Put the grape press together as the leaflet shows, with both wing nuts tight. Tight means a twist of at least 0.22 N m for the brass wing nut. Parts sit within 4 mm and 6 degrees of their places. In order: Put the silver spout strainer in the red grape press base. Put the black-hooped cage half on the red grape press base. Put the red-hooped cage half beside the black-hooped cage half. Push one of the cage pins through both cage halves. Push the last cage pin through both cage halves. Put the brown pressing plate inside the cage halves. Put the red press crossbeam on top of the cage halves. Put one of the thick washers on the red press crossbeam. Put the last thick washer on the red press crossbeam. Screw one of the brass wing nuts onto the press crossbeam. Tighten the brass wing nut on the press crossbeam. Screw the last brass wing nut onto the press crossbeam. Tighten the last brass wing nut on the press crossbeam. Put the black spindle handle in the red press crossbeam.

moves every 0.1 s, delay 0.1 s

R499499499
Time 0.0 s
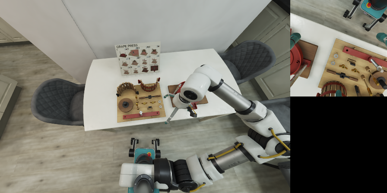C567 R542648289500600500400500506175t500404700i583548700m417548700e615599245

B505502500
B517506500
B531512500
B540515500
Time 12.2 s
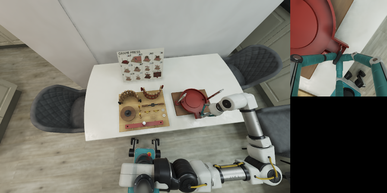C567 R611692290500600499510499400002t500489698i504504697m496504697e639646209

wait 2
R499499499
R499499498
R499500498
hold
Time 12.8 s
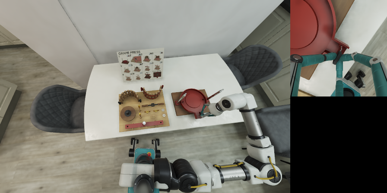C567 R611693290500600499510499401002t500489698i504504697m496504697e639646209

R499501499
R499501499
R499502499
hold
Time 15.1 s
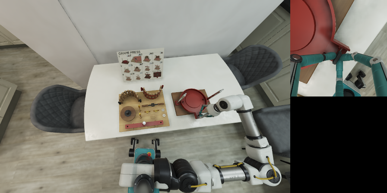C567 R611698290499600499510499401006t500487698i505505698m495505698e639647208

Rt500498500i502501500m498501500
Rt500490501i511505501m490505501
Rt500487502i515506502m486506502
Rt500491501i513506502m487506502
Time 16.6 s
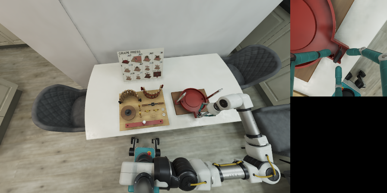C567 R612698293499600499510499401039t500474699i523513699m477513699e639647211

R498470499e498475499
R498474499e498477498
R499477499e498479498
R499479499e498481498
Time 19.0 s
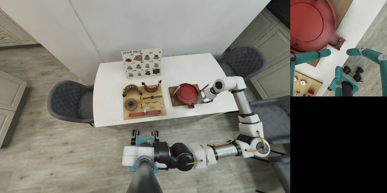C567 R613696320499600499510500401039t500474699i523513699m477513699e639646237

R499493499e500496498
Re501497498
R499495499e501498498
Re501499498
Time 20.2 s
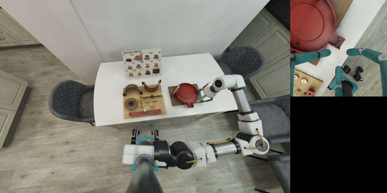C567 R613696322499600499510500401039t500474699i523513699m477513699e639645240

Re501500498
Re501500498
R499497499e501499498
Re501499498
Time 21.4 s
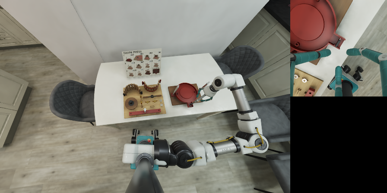C567 R613696324499600500510500401039t500474699i523513699m477513699e639645242

R499498499
hold
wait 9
R492499500t500501500i498499500m502499500
R483499501t500505499i493496498m508496498
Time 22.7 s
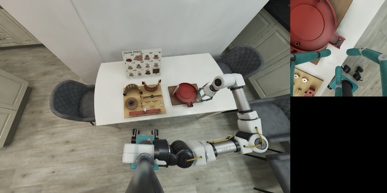C567 R613696324499600499510500401039t500474699i523513699m477513699e639645242

R466500504t500501500i498500500m501499500
R451501507
R438502509i503502501m497502501
R430503511
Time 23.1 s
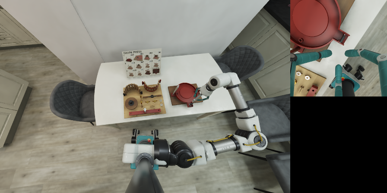C567 R605696326499600500510500401034t500476699i520512699m480511699e638644246

R425503512e486487543
R423503513e483486547
R423502514e478485550
R423503515e474487552
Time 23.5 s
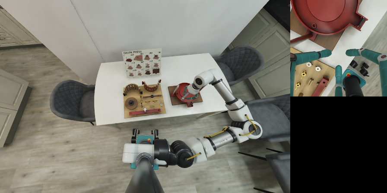C567 R583698331500600499510499401036t500476699i521512699m479512699e634641260

R424502517e469488554
R424503517e465488554
R424503518
R425503520501500500500
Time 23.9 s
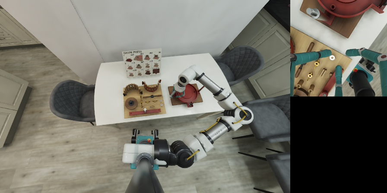C567 R559699336500600499510499401036t500476699i521512699m479512699e625635278

R425503522
R426503523
R426503524
R427503526e443497543
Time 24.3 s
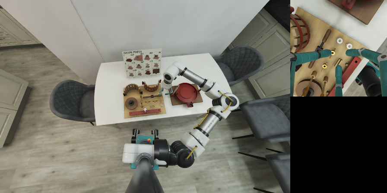C567 R536700343500600499510499401036t500476699i521512699m479512699e610633296

R427503528e439497540
R428503529e437498536
R429503530e436501532
R429503531501501500500e432503529
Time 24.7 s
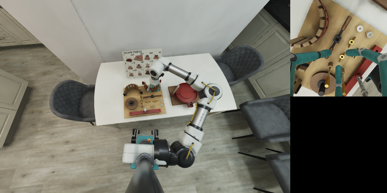C567 R514702353500600499510499401036t500476699i521512699m479512699e591631309

R430504532e430504525
R430505532
R430506532
R431507532
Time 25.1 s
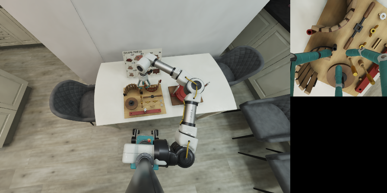C567 R495703362500600499509499400036t500476699i521512699m479512699e569632318

R434509531
R440511528
R454513521
R468512514
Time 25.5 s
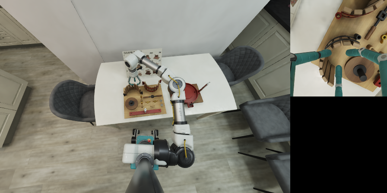C567 R472706374500600499509499400036t500475699i521512699m479512699e544635322

R483509507
hold
hold
hold
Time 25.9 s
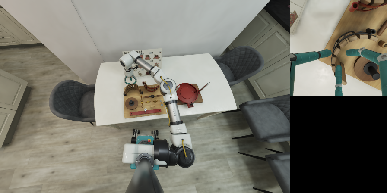C567 R465709377500600499509499400036t500475699i521512699m479512699e534638322

hold
R500504499
R500511499
R500520499
R499527499
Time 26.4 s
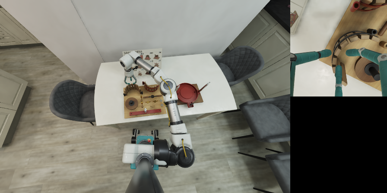C567 R465711378500600500509500400036t500475699i521512699m479512699e535639322

R499527498
R499522498
R499513498
hold
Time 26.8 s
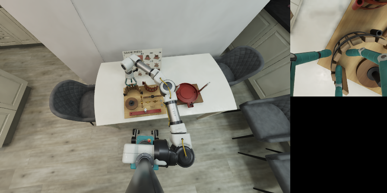C567 R465719378500600500509500400036t500475699i521512699m479512699e535643322

hold
R499500499
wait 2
Rt500505500i496497500m504497500
Rt500510500i491494500m509494500
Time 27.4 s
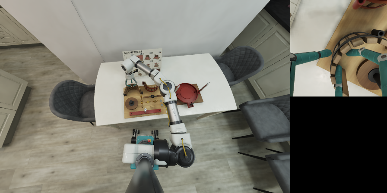C567 R465721378500600500509500400036t500475699i521512699m479512699e535644322

Rt500511500i490494500m510494500
Rt500501500i499499500m502499500
Rt500508497i489494496m511493496
Rt500521492i474485488m525484488
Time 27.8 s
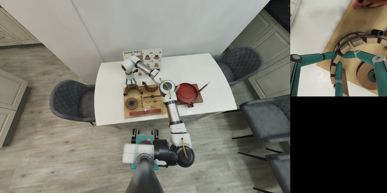C567 R464721378500600500509500400017t500485699i513508700m488508700e535644322

Rt500532486i462478479m538477479
Rt500532486i471478483m530478482
Rt500532486m529478482
Ri473477483m528477482
R499496499t500531486
R499493499i474476483m528476482
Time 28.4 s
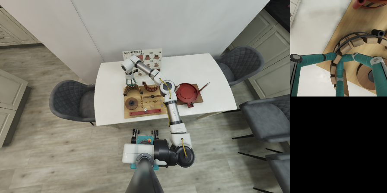C567 R465721378500600500509500400004t500488698i504506696m496506697e535644322

R499487499
R499479499
R499476498i474475483m527475482
R500477498
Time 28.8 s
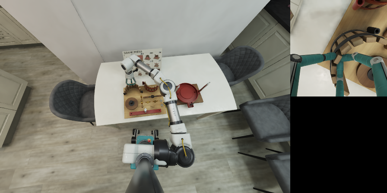C567 R464717378500600500509500400004t500488697i504506697m496506697e535642322

R500483498
hold
Ri475474483m526474482
hold
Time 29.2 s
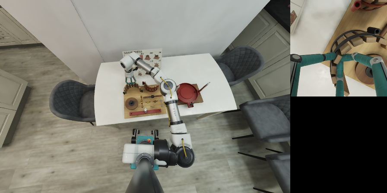C567 R465713378500600500509500400004t500488697i504505697m496506697e535640322

hold
Ri476474483m525474482
R499496498
R499491499i477474483m524474482
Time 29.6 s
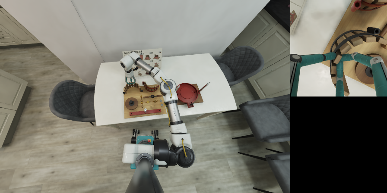C567 R465713378500600500509500400004t500488698i504505697m496505697e535640322

R500483499
R501468499m523474483
R504454499499500500500i478473484
R508440501
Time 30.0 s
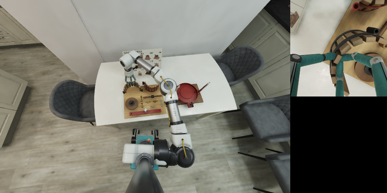C567 R465707378500600500509500400004t500488698i504505697m496505697e535638321

R514434502498500499500
R522432504498500499500i479473484m522473484
R531435506497500499500
R542442508
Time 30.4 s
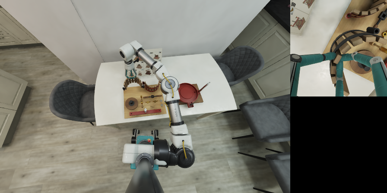C567 R469690379500600499509499400004t500487698i504505697m496505697e534629319

R551450510498500499500
R559461512498500499500i480473485m521473484
R564471514498500499500
R567482515498500499500
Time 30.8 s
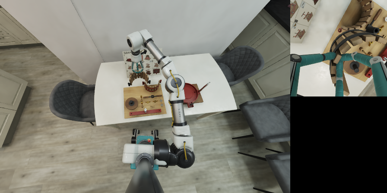C567 R486672383501600497509496400004t500487698i505504697m496504697e540621318

R569491515498500499500i481473485m520473485
R570499515498500499500
R570504514498500499500
R570509514498500499500i482473486m519473485
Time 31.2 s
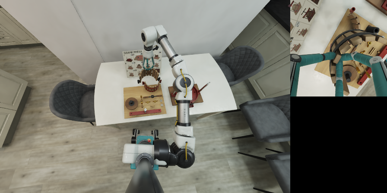C567 R505670387501600495509495401004t500487698i505504697m496504697e552620317

R569512514498501499500
R569514513498501499500
R568515513498500499500i483473486m518473485
R569515512498500499500
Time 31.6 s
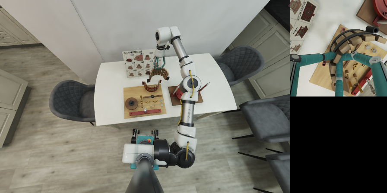C567 R530675392501600492509492401004t500486698i505504697m496504697e562623317

R569516510498500499500
R569516508498500499500i484473486m517472485
R569516506498500499500
R569515504498500499500
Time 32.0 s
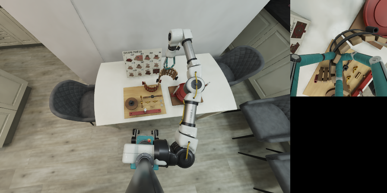C567 R553681396502599490509490401004t500486698i505503697m496503697e569626316

R569516501498500499500
R570516497498500499500
R569516491498500499500
R567515483
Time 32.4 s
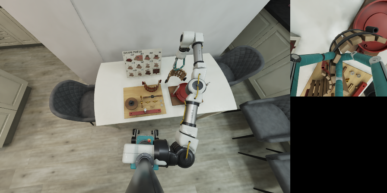C567 R575686396502599488509488401004t500486698i505503697m496503697e573630316

R565515474498500498500
R561516465
R555519459498501499500
R546525460
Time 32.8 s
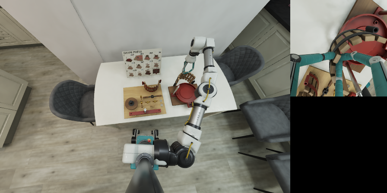C567 R596692389503599486508486401004t500486698i505503697m496503697e588632310

R536530465e545513473
R523529477499500500500e527513483
R512523486e513511493
R503513493t500534485m516473485e504510498
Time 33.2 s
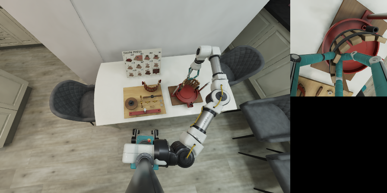C567 R607702379503599485508485401004t500486698i505503697m496503697e605636300

R500505496e499506503
Re497502503
hold
hold
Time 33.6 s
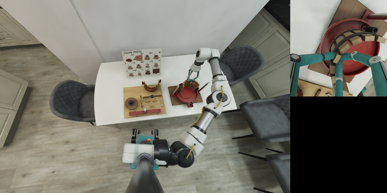C567 R608706378503599485508485402004t500486698i505503697m496503697e607638299

hold
hold
hold
hold
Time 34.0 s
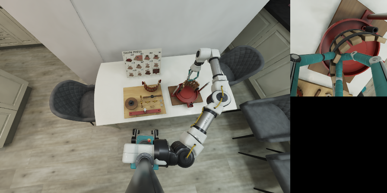C567 R608705378503599485508485402004t500486698i505503697m496503697e607637299

R498496498
hold
R498496497
hold
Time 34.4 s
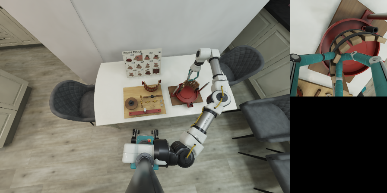C567 R608705378503599485508485402004t500486698i505503697m496503697e607637299

hold
hold
hold
R499500497
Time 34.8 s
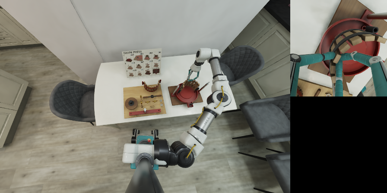C567 R608705378503599485508485401004t500486698i505503697m496503697e607637299

R499504496501501499500
R499508496
R499510497
R498510498
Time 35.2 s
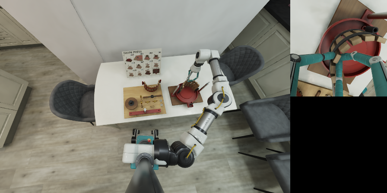C567 R608707378504599486507486401004t500486698i505503697m496503697e608638298

R498509498
R498507498
R499504498
hold
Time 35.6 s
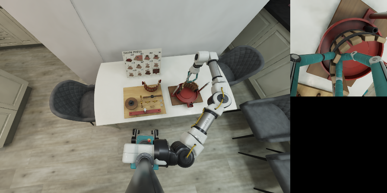C567 R608711377504599486507486401004t500486698i505503697m496503697e609639297

hold
hold
hold
R498499498t500518493i490489494m510489494
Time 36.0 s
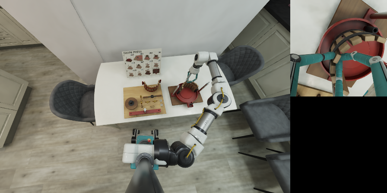C567 R608712377504599486507486401004t500486698i505503697m496503697e609640297

Rt500499500i500500501m500500501
Ri501500500m499500500
R499498498t500499500i502500500m498500500
Rt500499500i502500499m498500499
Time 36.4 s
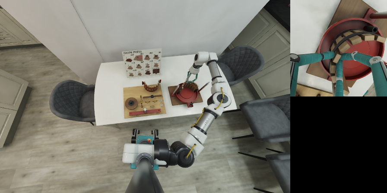C567 R608712378504599486507486401009t500483698i507505698m495505698e609640298

Rt500498499i502500499m498500499
Rt500491500i512506500m487506500
Rt500490501i513507501m484507501
Rt500494502i510505502m488506502
Rt500500501m496502501
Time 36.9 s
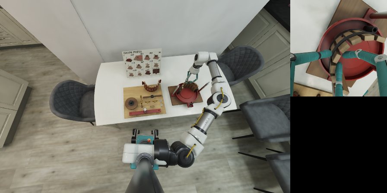C567 R608712378504599486507485401029t500475698i516510698m484510698e609640298

Rt500503501m500500501
Rt500503500
hold
hold
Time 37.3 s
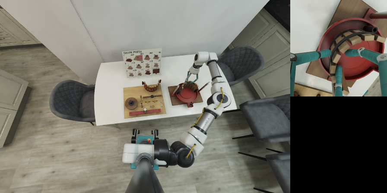C567 R608712378504599486507485401034t500476700i520511699m479512700e609640298

hold
R499498498
hold
R499498497
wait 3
R499493498
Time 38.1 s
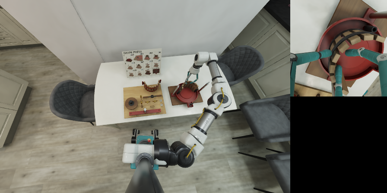C567 R608712377504599486507485401034t500476699i520511699m480512700e610640297

R498486498
R495474498
R488466497
R472466496501500501500
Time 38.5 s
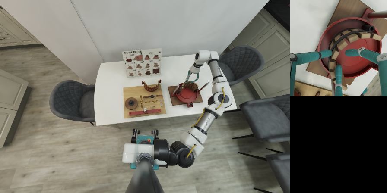C567 R607707377504599486507485401034t500476699i520511699m480512700e609639297

R455472493502500501500
R441481492503499501500
R433488490503499501500
R430494490503499501500
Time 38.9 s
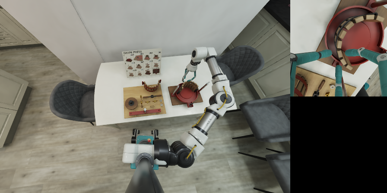C567 R594700376503599488507488401034t500476699i520511699m480512700e609635297

R429498490503499501500
R428501489503500501500
R429503489503500501500e487500511
R429504489503500502500e485499512
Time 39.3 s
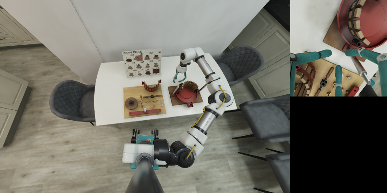C567 R572699374503600492508491401034t500476699i520511699m480512700e607634298

R429505490503499502500
R429506490503499502500
R429508490503499501500
R429509490503499501500
